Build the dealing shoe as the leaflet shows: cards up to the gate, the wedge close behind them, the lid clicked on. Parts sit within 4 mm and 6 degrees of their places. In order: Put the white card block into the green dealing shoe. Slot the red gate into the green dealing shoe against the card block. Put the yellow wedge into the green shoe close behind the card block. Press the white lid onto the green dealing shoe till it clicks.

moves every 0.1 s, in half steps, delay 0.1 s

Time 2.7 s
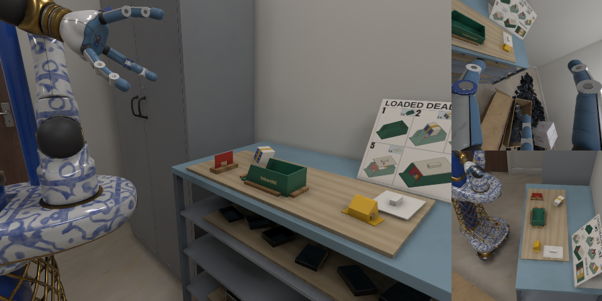C516 R466493388591541495513461409142t500418647i571541647m429541647e375464464

hold
B503499500
B510495500
B519490500
B528486500
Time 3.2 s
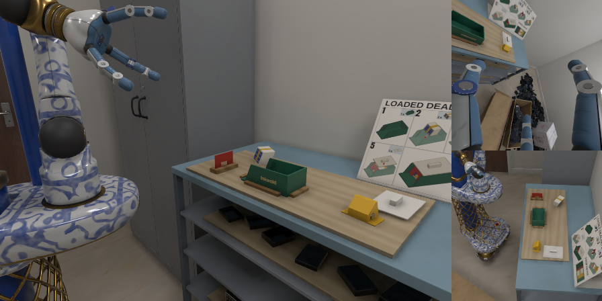C516 R471493387591540495513461409142t500418647i571541647m429541647e380464464

B536483500
B542480500
B545478499
B545478499
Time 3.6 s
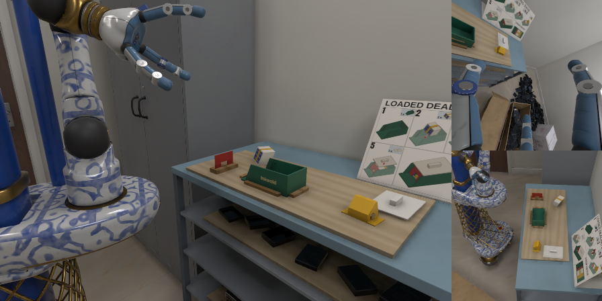C516 R491493385591541495512461409142t500418647i571541647m429541647e399464461

B543479500
B540480500
B535483500
B527487500
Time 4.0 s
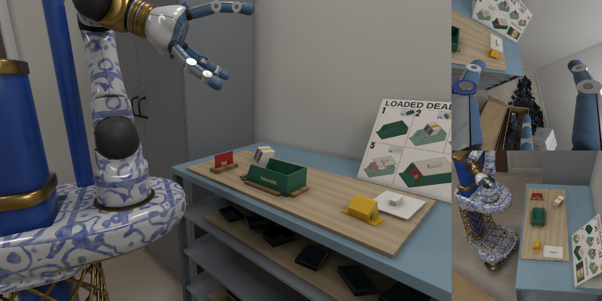C516 R510493382591541495513461409142t500418647i571541647m429541647e418464459

B518491500
hold
hold
hold
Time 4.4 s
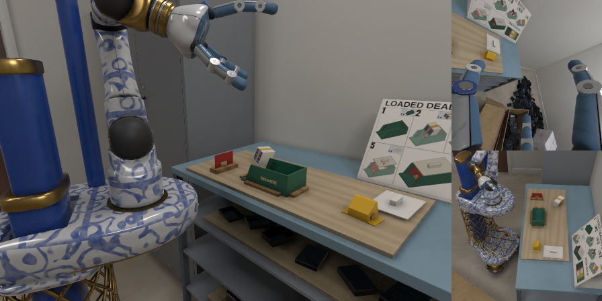C516 R514493381591541495512461409142t500418647i571541647m429541647e424464458

hold
hold
hold
hold
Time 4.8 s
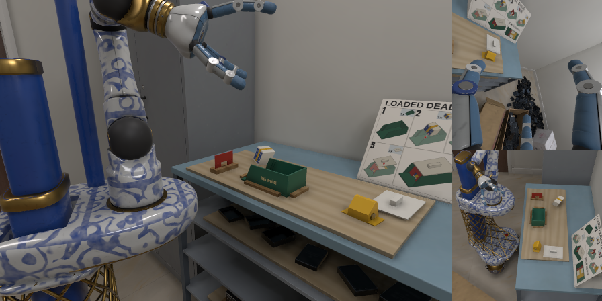C516 R515493381591541495512461409142t500418647i571541647m429541647e424464458

R504500500500498500500
R512500505502494504500
R521502510503488508500e498488472
R535506517503482510500e498484456
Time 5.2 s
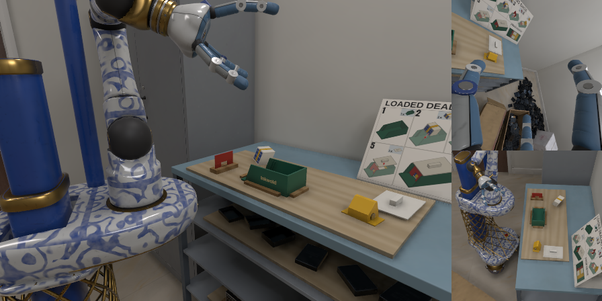C516 R517493383590543500518463409142t500418647i571541647m429541647e424463455

R546508524505476514500e505478442
R559512535507470519500e514476431
R570518546506466523500e527476420
R580524557504462526500e541476415
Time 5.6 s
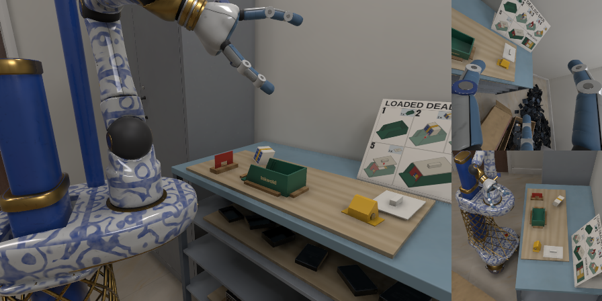C516 R531497393578557524546472416142t500418647i571541647m429541647e427458440

R587532569502458528500e559480415
R593540588500454530500e581488418
R596550606495454534500e598496432
R592558622489454533500
